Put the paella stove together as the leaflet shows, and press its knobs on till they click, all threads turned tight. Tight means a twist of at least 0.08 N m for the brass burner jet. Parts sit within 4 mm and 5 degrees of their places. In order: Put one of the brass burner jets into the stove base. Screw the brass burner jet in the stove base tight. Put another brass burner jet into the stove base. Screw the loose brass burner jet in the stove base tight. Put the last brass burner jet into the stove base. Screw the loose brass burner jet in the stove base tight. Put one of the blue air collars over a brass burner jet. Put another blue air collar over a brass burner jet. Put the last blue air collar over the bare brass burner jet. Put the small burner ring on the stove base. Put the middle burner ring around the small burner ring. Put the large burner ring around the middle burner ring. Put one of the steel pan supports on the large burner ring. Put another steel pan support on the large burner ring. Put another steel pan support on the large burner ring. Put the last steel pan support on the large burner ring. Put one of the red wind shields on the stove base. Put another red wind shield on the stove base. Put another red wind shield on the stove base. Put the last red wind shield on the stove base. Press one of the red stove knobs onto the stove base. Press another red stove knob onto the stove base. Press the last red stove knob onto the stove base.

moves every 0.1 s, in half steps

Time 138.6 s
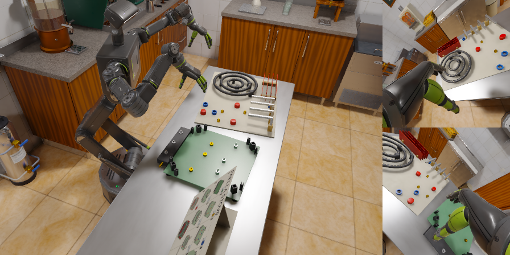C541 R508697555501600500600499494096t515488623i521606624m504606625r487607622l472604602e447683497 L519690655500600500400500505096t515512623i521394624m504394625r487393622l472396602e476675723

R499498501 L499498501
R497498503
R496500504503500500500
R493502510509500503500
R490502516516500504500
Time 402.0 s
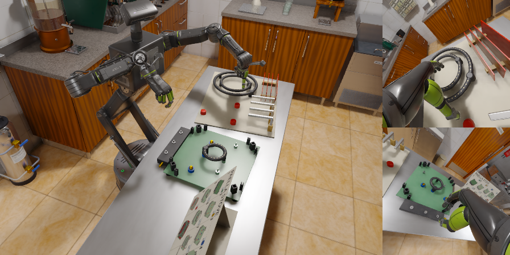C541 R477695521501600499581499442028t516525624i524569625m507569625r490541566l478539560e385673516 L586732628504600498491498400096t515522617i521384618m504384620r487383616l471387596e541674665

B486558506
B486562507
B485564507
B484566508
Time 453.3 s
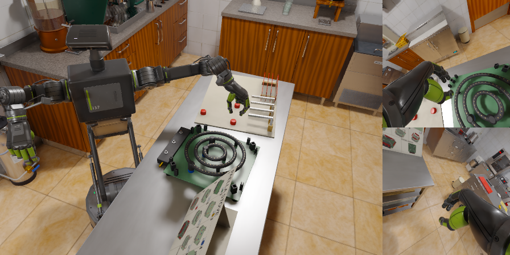C541 R364695432500600499531499405024t515528625i523566625m506566625r490540566l478539559e289673482 L559696507498599486400499509028t515475624i524432626m507432625r490460566l479461559e528684583

L598496569491430497500
L592496574493430496500
L589498580494430494500
L582502585494430494500e497494503
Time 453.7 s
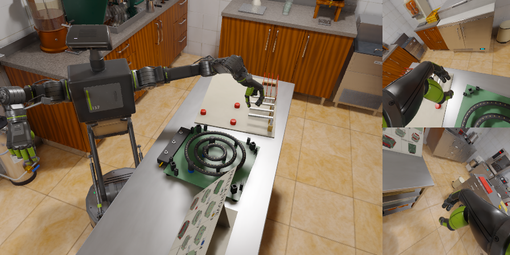C541 R364695432500600499531499405024t515528625i523566625m506566625r490540566l478539559e289673482 L580696523507598482409499458028t515475624i524432626m507432625r490460566l479461559e528685583

L577510588494432494500
L575526583496436493500
L571548573497440492500
L562570560497442492500
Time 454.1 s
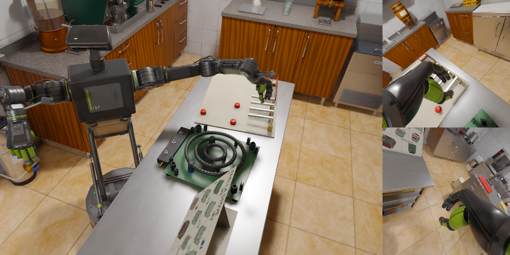C541 R364695432500600499531499405024t515528625i523566625m506566625r490540566l478539559e289673482 L597703540519597484438499421028t515475624i524432626m507432625r490460566l479461559e528686583

L555588547498446493500
L546592533498454493500
L539586526498462493500
L524568518498476496500
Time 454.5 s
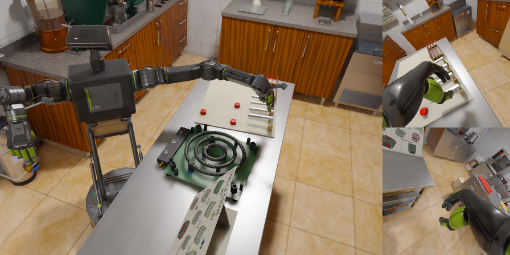C541 R364695432500600499531499405024t515528625i523566625m506566625r490540566l478539559e289673482 L608723549528596492470501405028t515475624i524432626m507432625r490460566l479461559e529687577

L510546510500488497500
L502522504
hold
hold
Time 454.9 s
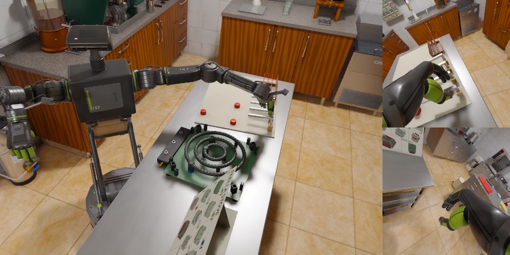C541 R364695432500600499531499405024t515528625i523566625m506566625r490540566l478539559e289673482 L610730550529595493475501403028t515475624i524432626m507432625r490460566l479461559e529688575

hold
L497498500
hold
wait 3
L497494500
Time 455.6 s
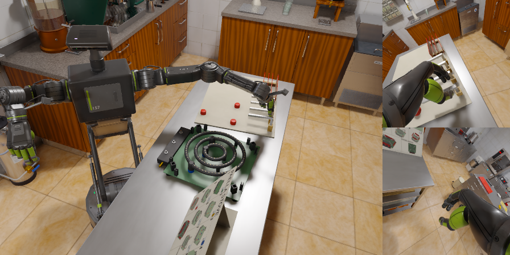C541 R364695432500600499531499405024t515528625i523566625m506566625r490540566l478539559e289673482 L610730550529595493475501403028t515475624i524432626m507432625r490460566l479461559e529688575

hold
hold
hold
L497516503
L499534504
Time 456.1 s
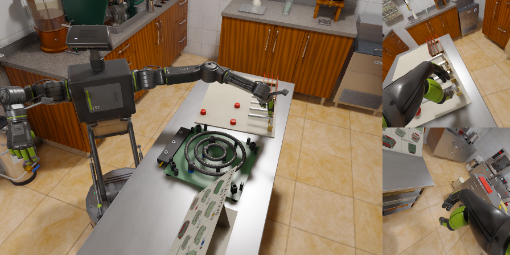C541 R364695432500600499531499405024t515528625i523566625m506566625r490540566l478539559e289673482 L610731550529595493475501403028t515475624i524432626m507432625r490460566l479461559e529688575

L499538504
L499530501
L499516501
hold
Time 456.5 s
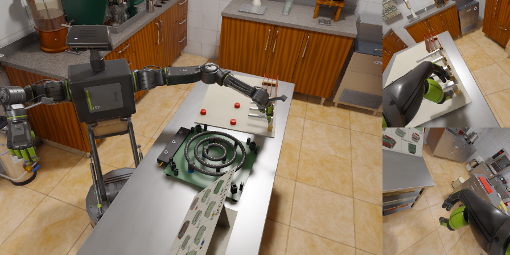C541 R364695432500600499531499405024t515528625i523566625m506566625r490540566l478539559e289673482 L610738550529595493475501403028t515475624i524432626m507432625r490460566l479461559e529690575

hold
Lt500494500i500506500m500505500
hold
Li500506500m500506500
Lt500496500i500506500m500506500
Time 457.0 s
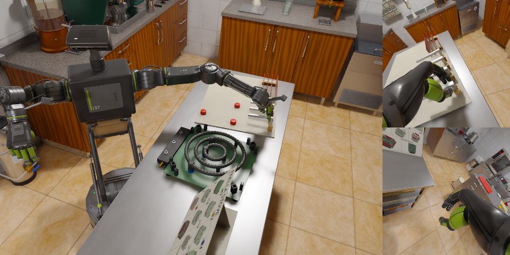C541 R364695432500600499531499405024t515528625i523566625m506566625r490540566l478539559e289673482 L610738550529595493475501403017t515469624i524437626m507437626r490460566l479461559e529690575

Lt500496500i500506500m500506500
Lt500496500i500506500m500506500
Lt500495500i500507500m500506500
Lt500495499i499503499m499502499
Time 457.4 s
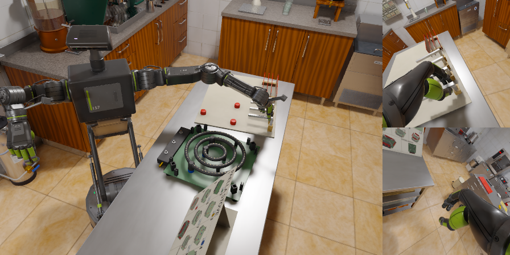C541 R364695432500600499531499405024t515528625i523566625m506566625r490540566l478539559e289673482 L610738550529595493475501403009t515467625i524443626m507443626r490460566l479461559e529690575

Lt501486495i498506497m499505497r500500498l500500498
Lt502477491i497509495m499509494r500500497
Lt503477490i498511495m499510494l501500497
Lt503477491i498513495m499511494r500500497
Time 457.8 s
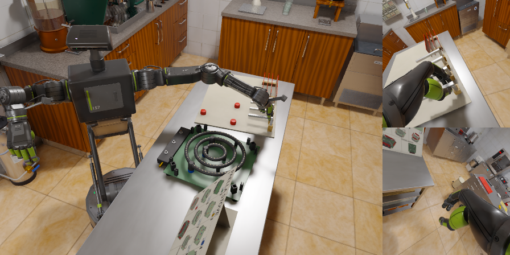C541 R364695432500600499531499405024t515528625i523566625m506566625r490540566l478539559e289673482 L611738550529595493475501403007t515465624i524443625m506443625r490460563l479460557e529690575

Lr500500497l501499498
Lm500511495l500500498
Lr500500497l500500498
L496492502
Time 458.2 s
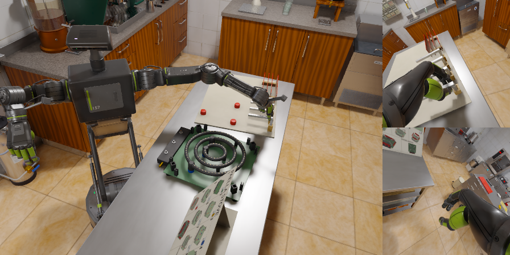C541 R364695432500600499531499405024t515528625i523566625m506566625r490540566l478539559e289673482 L610738550529595493475501403007t515465624i524444626m507443625r490460560l479460554e529690575

L496478502r500499497l500499498
L496462502
L494454500
L494454500r500499498l500499498
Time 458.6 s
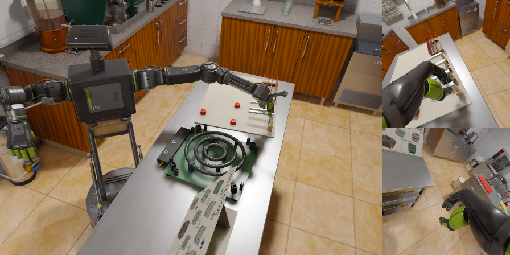C541 R364695432500600499531499405024t515528625i523566625m506566625r490540566l478539559e289673482 L610731550529595493475501403007t515465624i524444625m507443625r490459558l478459552e529689576

L493450496499502499500
L488446486499504499500
L475438465499510501500r500498499
L463434440499518501500
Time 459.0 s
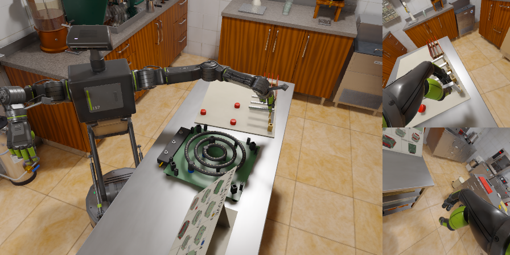C541 R364695432500600499531499405024t515528625i523566625m506566625r490540566l478539559e289673482 L607720545528595490469500405007t515465624i524444625m507443626r490458556l478458551e529686576

L450448419497522500500e497480492
L443470406496524499500e500480486
L440484398497528500500e498486482
L438490397496530502500e499486475
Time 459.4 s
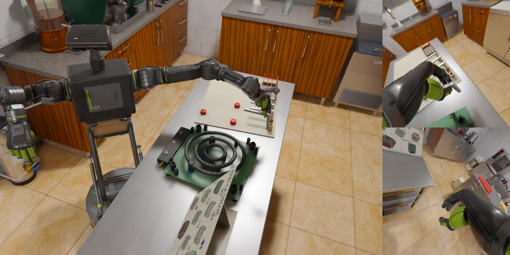C541 R364695432500600499531499405024t515528625i523566625m506566625r490540566l478539559e288673482 L595714523526595483452498413007t515465624i524444625m507443626r490457556l478458551e529683572

L437494395496532502500e499484469
L438494397496532502500e497484469
L440496398494532503500e496484463
L440494395494534503500e495482456
